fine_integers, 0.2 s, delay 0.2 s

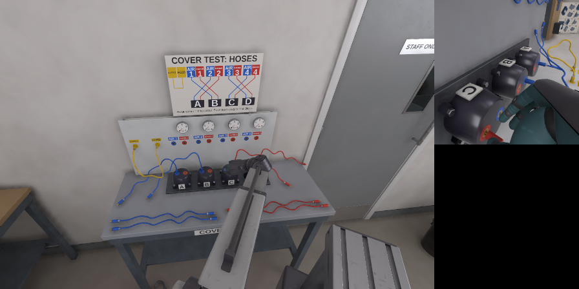R 243 -673 970, 33 -74 -59, 82 53 -21, 24, tips 21 27 122, 21 68 123, 4 65 117, -12 61 111, -22 46 94. Base. Head -64 35. Camera -10 90 1696, 35 -74 -58, -90 -43 0
24311,-67284,96990,10016,20880,-7651,2421,2125,2710,12190,2122,6766,12292,418,6496,11678,-1187,6066,11111,-2157,4564,9380,0,0,0,-11230,6149

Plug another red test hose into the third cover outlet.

24309,-67280,96985,10015,20877,-7653,2830,2134,2698,12187,2064,6710,12288,421,7380,12237,-1275,7173,11844,-2200,5208,10076,-1,4,0,-11228,6149
